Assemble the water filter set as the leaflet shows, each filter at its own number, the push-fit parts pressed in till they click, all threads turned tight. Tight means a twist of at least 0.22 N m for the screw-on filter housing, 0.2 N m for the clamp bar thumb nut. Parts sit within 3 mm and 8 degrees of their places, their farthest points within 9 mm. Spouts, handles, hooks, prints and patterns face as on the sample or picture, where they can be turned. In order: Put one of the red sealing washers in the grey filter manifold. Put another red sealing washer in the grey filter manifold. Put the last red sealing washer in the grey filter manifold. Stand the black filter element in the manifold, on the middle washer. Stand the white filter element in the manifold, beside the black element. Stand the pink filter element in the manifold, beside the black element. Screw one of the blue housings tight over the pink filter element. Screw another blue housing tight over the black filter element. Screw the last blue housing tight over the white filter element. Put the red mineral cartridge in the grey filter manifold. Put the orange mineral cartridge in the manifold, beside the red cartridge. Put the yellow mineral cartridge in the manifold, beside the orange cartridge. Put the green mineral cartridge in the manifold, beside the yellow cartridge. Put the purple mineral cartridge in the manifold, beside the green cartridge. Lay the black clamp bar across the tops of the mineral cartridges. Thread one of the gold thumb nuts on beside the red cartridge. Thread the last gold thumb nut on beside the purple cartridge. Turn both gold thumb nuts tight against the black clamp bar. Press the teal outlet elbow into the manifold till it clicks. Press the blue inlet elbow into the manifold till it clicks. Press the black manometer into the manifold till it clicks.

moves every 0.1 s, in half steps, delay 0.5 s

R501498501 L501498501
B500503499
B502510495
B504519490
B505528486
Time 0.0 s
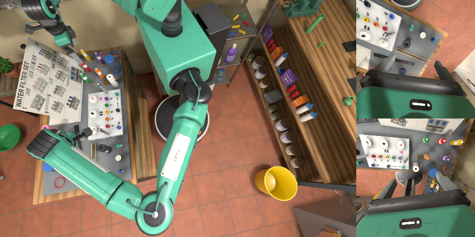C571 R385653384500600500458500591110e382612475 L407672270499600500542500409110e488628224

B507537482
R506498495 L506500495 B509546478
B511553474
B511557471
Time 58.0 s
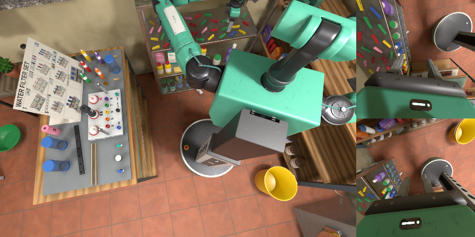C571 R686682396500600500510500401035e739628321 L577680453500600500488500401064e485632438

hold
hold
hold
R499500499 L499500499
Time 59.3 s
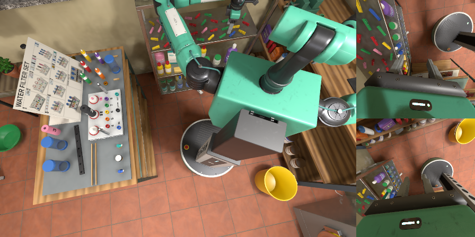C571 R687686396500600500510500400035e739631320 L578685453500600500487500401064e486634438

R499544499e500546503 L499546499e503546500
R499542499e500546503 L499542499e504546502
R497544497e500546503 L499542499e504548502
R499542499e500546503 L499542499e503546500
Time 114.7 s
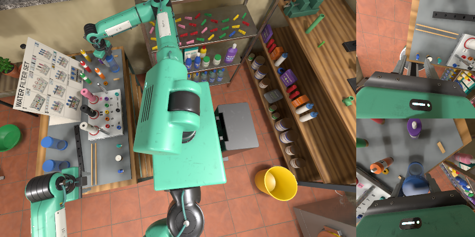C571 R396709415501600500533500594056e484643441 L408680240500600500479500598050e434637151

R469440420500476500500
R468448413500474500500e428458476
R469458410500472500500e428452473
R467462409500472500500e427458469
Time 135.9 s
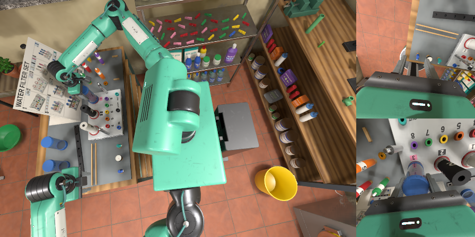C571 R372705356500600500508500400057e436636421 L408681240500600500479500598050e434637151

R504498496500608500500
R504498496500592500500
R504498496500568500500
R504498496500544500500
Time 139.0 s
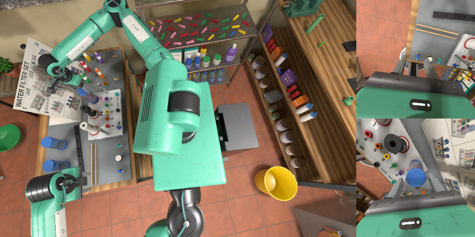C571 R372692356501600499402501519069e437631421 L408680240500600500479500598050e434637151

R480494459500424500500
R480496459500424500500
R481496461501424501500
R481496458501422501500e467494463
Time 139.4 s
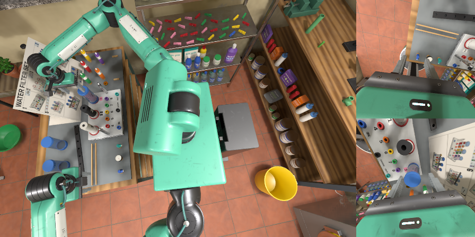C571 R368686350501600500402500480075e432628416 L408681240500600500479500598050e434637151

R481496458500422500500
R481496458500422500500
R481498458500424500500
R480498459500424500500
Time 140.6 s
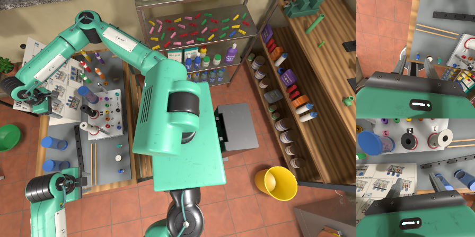C571 R353685322500600500542500409075e411629392 L408681240500600500479500598050e434637151

R480504459500422500500
R481506461500424500500
R483506459500424500500
R481504461499424501500
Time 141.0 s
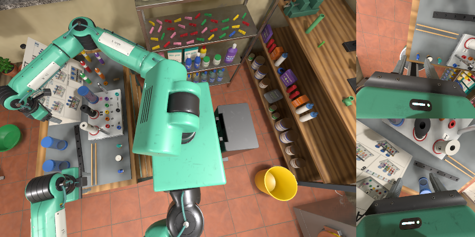C571 R349686315500600500581500441075e408630386 L408681240500600500479500598050e434637151

R481506461499422501500
R481508461500422500500
R480510459500422500500
R481512461500424500500
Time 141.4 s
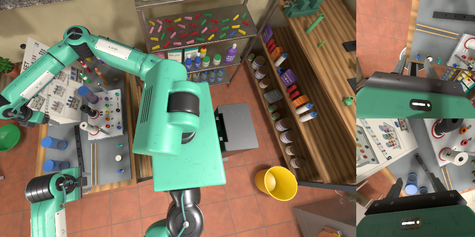C571 R344687306500600500600500495075e404632377 L408681240500600500479500598050e434637151

R484516464500428500500
R485520468500436500500
R489524475500452500500
R494526484500468503500
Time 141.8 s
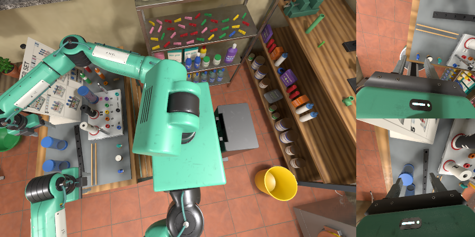C571 R338689296500600499582500557075e399634364 L408680240500600500479500598050e434637151

R499522493500482503500
R501514499
hold
R503500500500500500500
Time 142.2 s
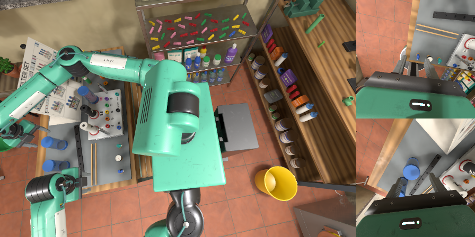C571 R335692289501600500548500588075e398637357 L408681239500600500479500598050e434637151

hold
hold
R503498503
hold
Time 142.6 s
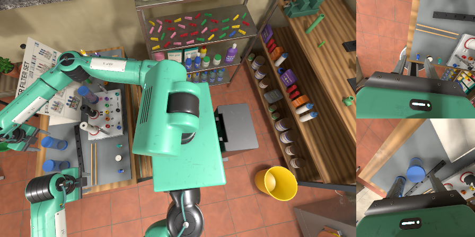C571 R333697286500600500534500594075e397640354 L408681240500600500479500598050e434637151

R502498506
R502498506
hold
hold
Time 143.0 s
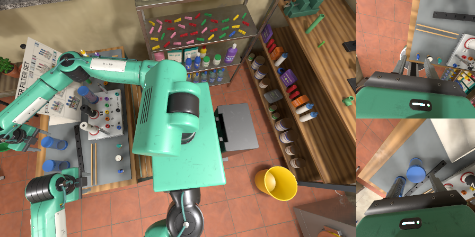C571 R333698286500600500534500594075e397640354 L408681239500600500479500598050e434637151

R501524501
R501548504
R501558504
R500554503
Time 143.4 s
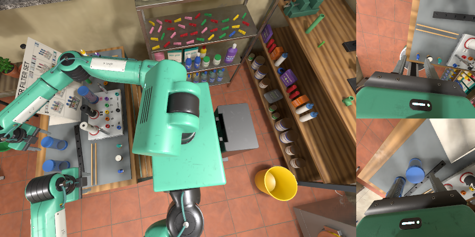C571 R333698287500600500534500594075e397640354 L408681240500600500479500598050e434637151

R503542500
R504526502
R503510500
hold
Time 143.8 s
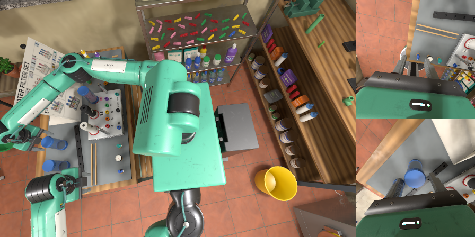C571 R333706288501600500534500594075e397644354 L408681239500600500479500598050e434637151

hold
R504498502500500500472
hold
hold
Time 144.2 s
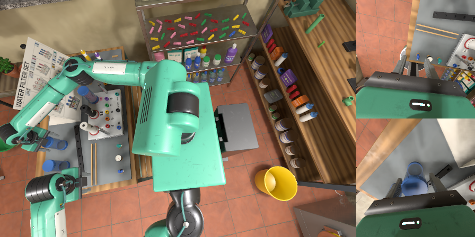C571 R333713288500600500534500594075e397647354 L408681239500600500479500598050e434637151

R501498501
R503496503
R505482506500498500500
R511462509500494500500
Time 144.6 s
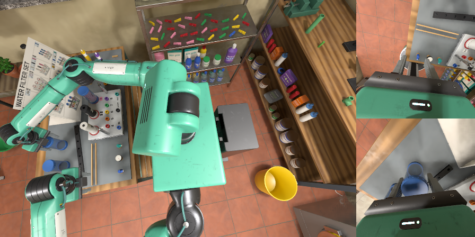C571 R333713287500600500534500594057e397647354 L408681239500600500479500598050e434637151

R520438520499488501500
R531424532500482500500e507458544 Le499504501
R541422544500476500500e511454555
R551426551500472500500
R554432559499468499500
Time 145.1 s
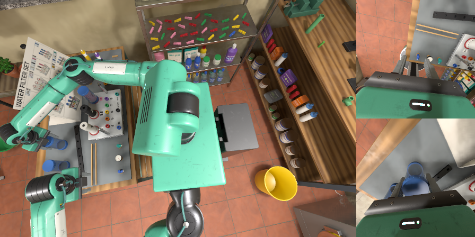C571 R333712288501600500533500594056e398647354 L408681239500600500479500598050e434637151

R556434560499466499500
R559440560501464499500
R560446559501464499500
R560450559501466499500
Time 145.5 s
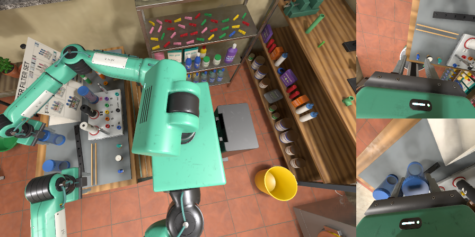C571 R339698294500600500521500598056e399638365 L408680240500600500479500598050e434637151

R560454562500466500500
R560458562500464500500
R560464562500464497500
R555476556500466497500
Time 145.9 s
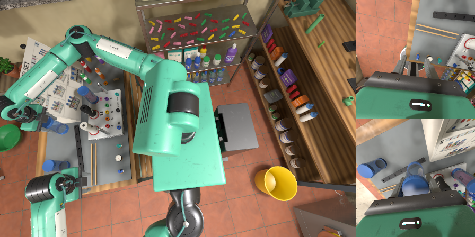C571 R353683308500600500492500600056e408631386 L408680240500600500479500598050e434637151

R551488551500470500500
R540504539500478500500
R529516527501484499500
R515520514501490499500
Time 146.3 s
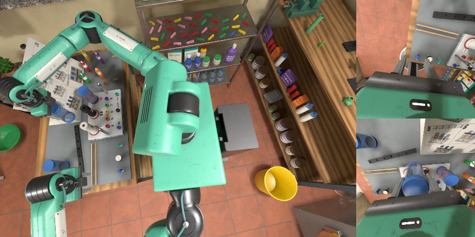C571 R364675319499600499470500595056e414629397 L408681240500600500479500598050e434637151

R507518505
hold
hold
hold
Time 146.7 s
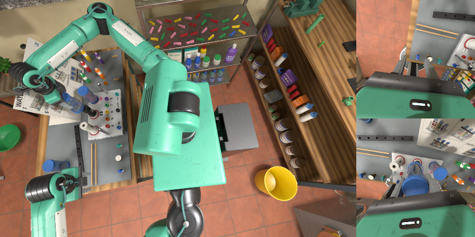C571 R375673331500600499449501586056e424630409 L408680240500600500479500598050e434637151

hold
hold
R502498496
R503498495
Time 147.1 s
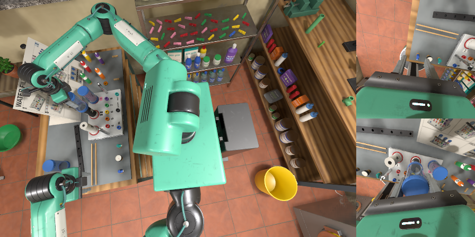C571 R376676332501600500446501584056e425632410 L408681240500600500479500598050e434637151

hold
hold
hold
hold
hold
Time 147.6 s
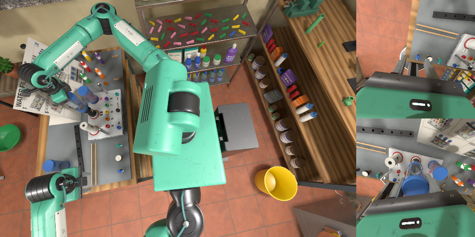C571 R376676332501600500446501584056e425632410 L408680240500600500479500598050e434637151

hold
R500502503e500496500
R498514507
R501540504
R504570502
R503582500
R503580500
R504560499
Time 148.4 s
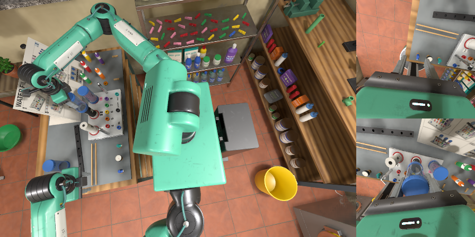C571 R376677332501600500446501584056e425631410 L408680240500600500479500598050e434637151

R504540499
R504524499e497504497
R504518499
R501514499
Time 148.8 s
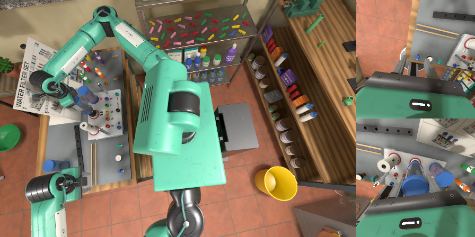C571 R376692333501600500446501584056e425638411 L408681240500600500479500598050e434637151

R501514499
R501508499
R503502497500506500500
R504500502500544500500
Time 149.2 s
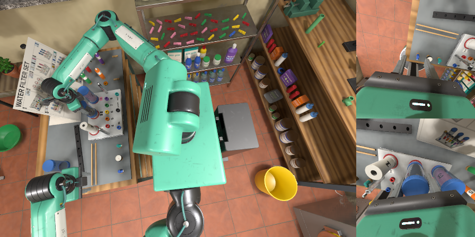C571 R376701333501600500446501584056e425641411 L408680240500600500479500598050e434637151

R506500500500584500500
R506500500500602500500
R506500500500606500500e497498500
R506500500500608500500
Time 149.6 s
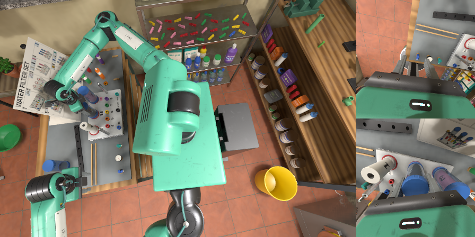C571 R376704332500600500446500584056e424641411 L408681240500600500479500598050e434637151

R507500499500606500500
R507500499500606500500
R507500499500604500500e497502497
R509500498500606500500
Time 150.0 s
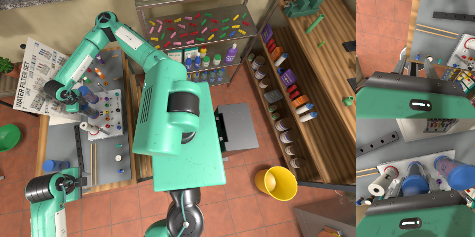C571 R376704332500600500504500600056e424642411 L408681240500600500479500598050e434637151

R509500498500606500500
R509500498500606500500e497498500
R509500498500606500500
R507500496500606500500
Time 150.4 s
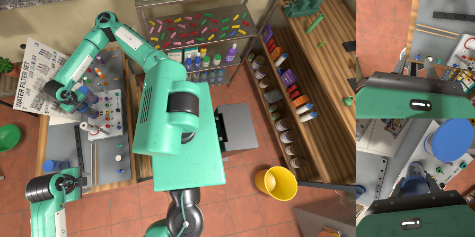C571 R376704332500600500567500575056e424642411 L408681240500600500479500598050e434637151

R507500496500608500500
R507500496500606500500e496502496
R507500496500608500500e496500496
R506500495500606500500e495502494
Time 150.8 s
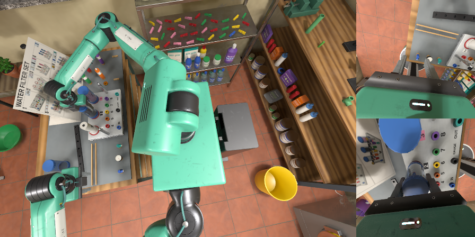C571 R376704332500600500600500496056e424642411 L408681240500600500479500598050e434637151

R506500495500606500500e495504494
R506500495500606500500e495504494
R506500495500606500500e495502494
R504500496500606500500e496504496
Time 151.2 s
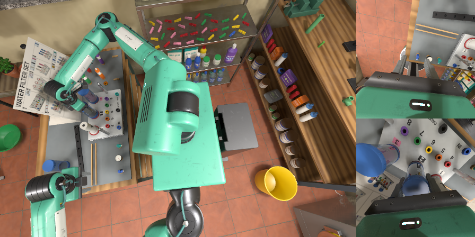C571 R376704332500600500567500426056e424642410 L408680240500600500479500598050e434637151

R504500496500606500500
R504500496500606500500
R503500497500606500500e495500494
R503500497500606500500
